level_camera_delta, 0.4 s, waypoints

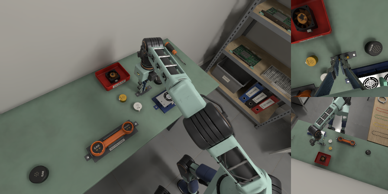R 89 688 477, -1 100 0, 77 0 63, 8. Base. Camera 722, 13 84 52, 99 -15 0

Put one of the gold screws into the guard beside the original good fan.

R506468495500500499493
